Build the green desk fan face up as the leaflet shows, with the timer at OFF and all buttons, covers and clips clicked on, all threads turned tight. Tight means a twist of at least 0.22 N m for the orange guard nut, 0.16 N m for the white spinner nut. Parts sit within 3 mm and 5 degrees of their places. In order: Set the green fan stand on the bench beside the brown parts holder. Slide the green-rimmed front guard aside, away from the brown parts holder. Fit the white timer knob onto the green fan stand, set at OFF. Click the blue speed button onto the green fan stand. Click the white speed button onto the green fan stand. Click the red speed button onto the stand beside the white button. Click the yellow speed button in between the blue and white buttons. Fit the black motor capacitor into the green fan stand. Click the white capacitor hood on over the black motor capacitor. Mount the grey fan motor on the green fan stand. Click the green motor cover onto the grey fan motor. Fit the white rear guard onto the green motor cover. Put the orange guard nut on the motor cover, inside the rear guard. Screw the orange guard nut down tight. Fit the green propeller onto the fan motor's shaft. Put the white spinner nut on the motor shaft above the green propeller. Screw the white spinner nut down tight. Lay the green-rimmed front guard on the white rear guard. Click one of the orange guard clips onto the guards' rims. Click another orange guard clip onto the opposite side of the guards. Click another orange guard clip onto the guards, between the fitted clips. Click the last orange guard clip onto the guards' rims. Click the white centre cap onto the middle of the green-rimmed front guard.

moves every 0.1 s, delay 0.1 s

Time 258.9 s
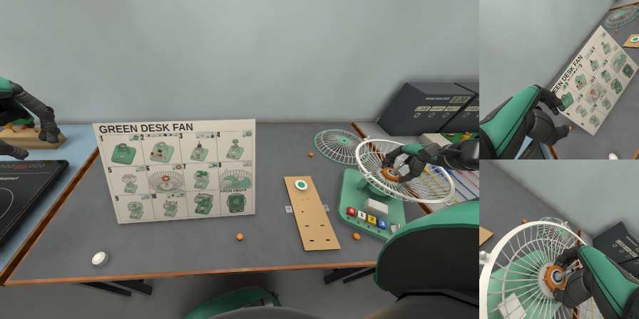C546 R619599332501600500508500600037t505524623i526575625m506576625r490543556l478541551e607487254 L417547302500600500470500405025t515473624i524433625m506433625r490460566l479461559e373528209

Rt518528492i496485497m499489497
Rt509510499i498494499m500496499
R499498501t500499500i500501500m500501500
Rt501499500m500501500
Rt502499500i500502500m500502500
Rt503498500i500503500m500502500
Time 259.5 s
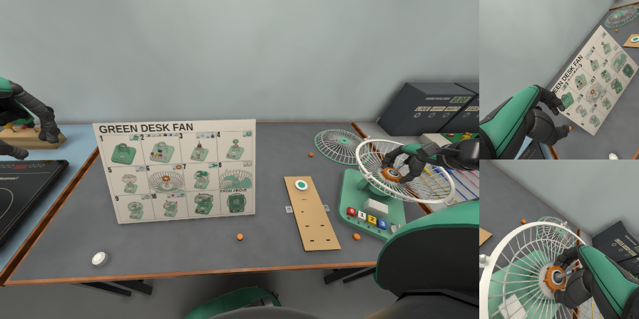C546 R619599332501600500510500600040t502522623i526575625m506578625r490543556l478541551e608487253 L417547302500600500470500405025t515473624i524433625m506433625r490460566l479461559e373528209

Rt505494500i499507500m500505500r500499501l500500501
Rt510485501i499514500m500510500r500498504l500499503
Rt515483502i498515500l501497504
Rt515487501i498507500m500504500r500499507l501498505
Rt505498501i499498500m500499500r500499505l500499503
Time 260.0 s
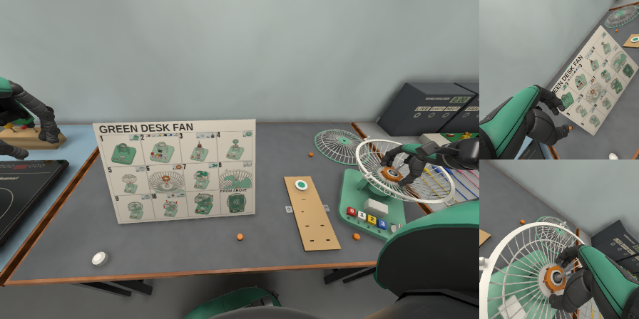C546 R619598332501600500511500599064t511508624i525589625m506587625r490541559l478540554e608487253 L417547302500600500470500405025t515473624i524433625m506433625r490460566l479461559e373528209

Rt499503500i499495500m500497500r500499504l500500502
Rt497505500i500496500r500500502l500500502
Rr500500502
R500498500i500499500l501500502
R500487500
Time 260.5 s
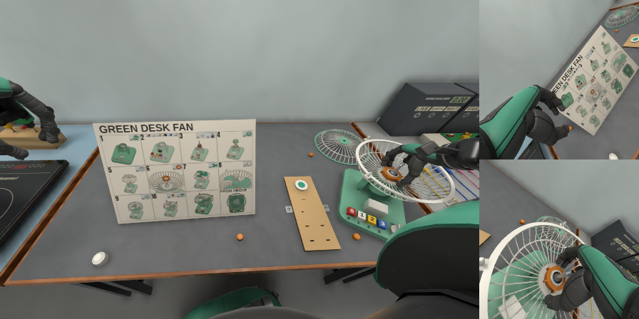C546 R619598332501600500511500599063t515508624i524586625m506585625r490540565l478539558e608487253 L417547302500600500470500405025t515473624i524433625m506433625r490460566l479461559e373528209

R500474499
R499473500
R498480500
R499486500500500501500e488490502
R501488500e495494495
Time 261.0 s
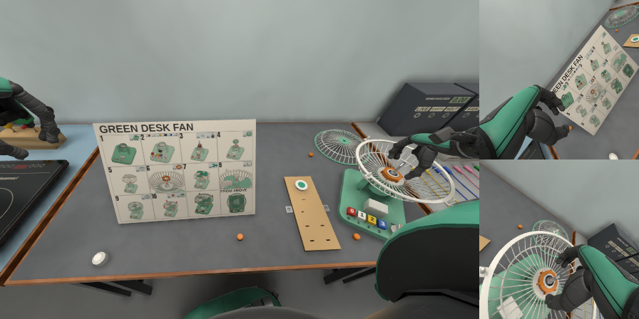C546 R618588332501600500511500599062t515508624i524585625m506585625r490540566l479539559e597477256 L417547302500600500470500405025t515473624i524433625m506433625r490460566l479461559e373528209

R501488500e501498488
R501488500e503501485
R500492500e503501488
R500496500
R500499500
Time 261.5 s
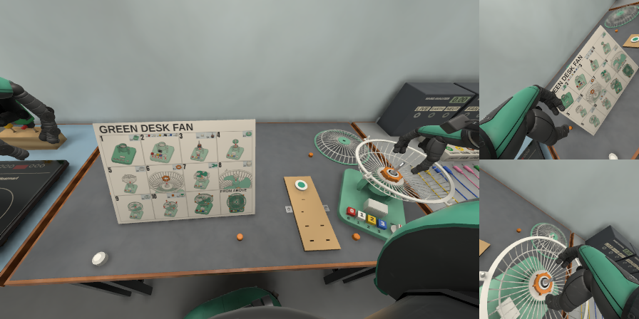C546 R618583332500600500511500599062t515508624i524585625m506585625r490540566l479539559e597477251 L417547302500600500470500405025t515473624i524433625m506433625r490460566l479461559e373528209

hold
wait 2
Ri500501500
Rt500496501i498505501m499489497
Rt500489501i495513501m499470483
Rt500483500i493516499m499463465
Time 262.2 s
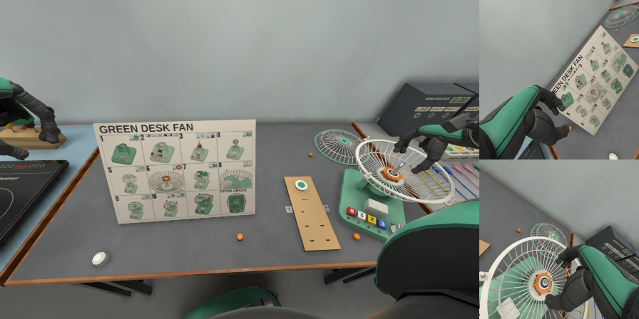C546 R618583332500600500511500599062t515507624i523587626m506582624r490540566l479539559e597477251 L417547302500600500470500405025t515473624i524433625m506433625r490460566l479461559e373528209

Rt500485498i494513497m501474459
Rt500491498i498506498m501489473
Ri498503499m501497486
Rm500499494
Rm500500496
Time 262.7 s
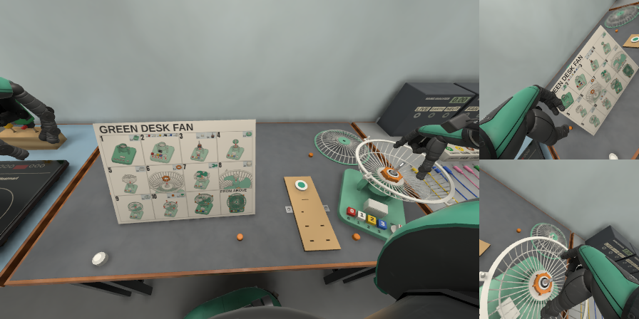C546 R618583332500600500511500599071t515488623i516605624m506544579r490540566l479539559e597477251 L417547302500600500470500405025t515473624i524433625m506433625r490460566l479461559e373528209

R499496500500496500500m500500498
R497487500500489500500e505503486
R494482500500484500500e507505481
R491484499500482500500
R489488499500481500500
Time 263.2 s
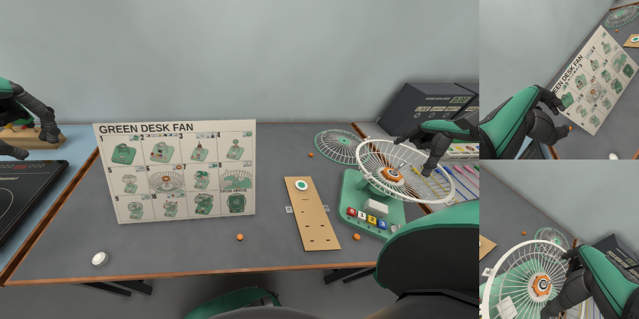C546 R617578332500600500495500600071t515488623i515605624m506544575r490540566l479539559e599478245 L417547302500600500470500405025t515473624i524433625m506433625r490460566l479461559e373528209

R486492500500481500500
R485496500500481500500
R484501500500481500500
R486506500500481500500
R489513500500481500500
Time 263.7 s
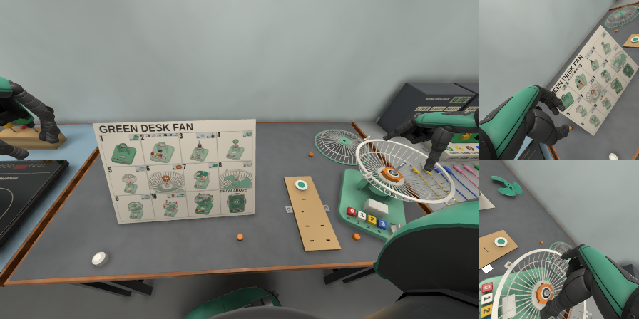C546 R609576332501600500461500592071t515488623i515605624m506544575r490540566l479539559e604483243 L417547302500600500470500405025t515473624i524433625m506433625r490460566l479461559e373528209

R494514500500485500500
R498509500
hold
R500500500500500500500
hold
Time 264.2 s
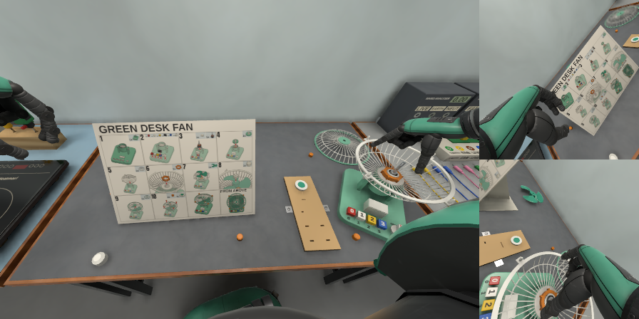C546 R607580332501600500446500584071t515488623i515605624m506544575r490540566l479539559e608487245 L417547302500600500470500405025t515473624i524433625m506433625r490460566l479461559e373528209

Re503504496
R500499500e508511491
Re512517487
Re514520486
Re514521486
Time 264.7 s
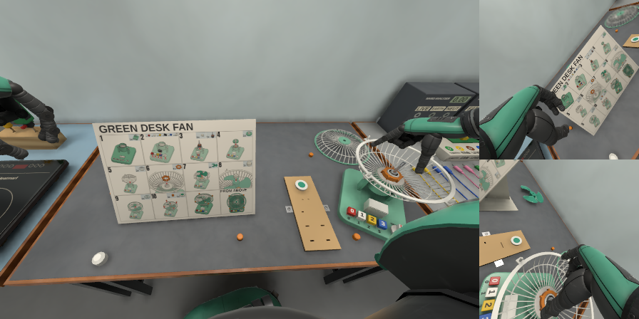C546 R607580332500600500446500584071t515488623i515605624m506544575r490540566l479539559e612493240 L417547302500600500470500405025t515473624i524433625m506433625r490460566l479461559e373528209

Re513523487
Re512525488
Re511526488
Re511527489
Re510529490
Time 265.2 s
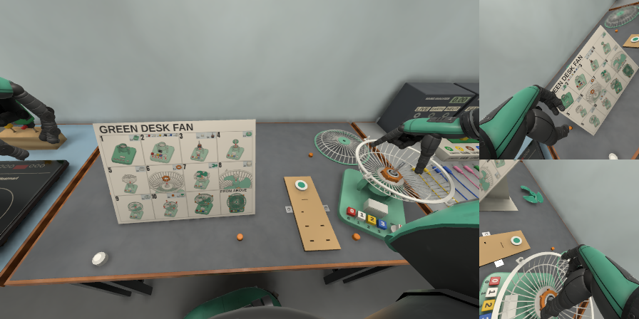C546 R607580332500600500446500584071t515488623i515605624m506544575r490540566l479539559e617503235 L417547302500600500470500405025t515473624i524433625m506433625r490460566l479461559e373528209

Re509531491
Re506526493
R500499500
hold
hold
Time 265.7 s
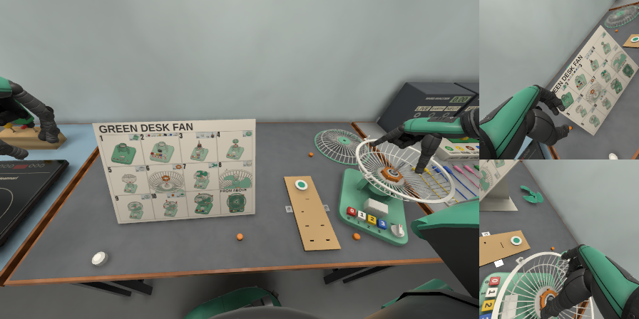C546 R607580332500600500446500584071t515488623i515605624m506544575r490540566l479539559e621516231 L417547302500600500470500405025t515473624i524433625m506433625r490460566l479461559e373528209

hold
R488498507t500501500i500499500
R474495516500501500500t500506501i500494501
R462494523500502500500t500511501i500489501
R457493526500502500500t500515501i500490500e503499527
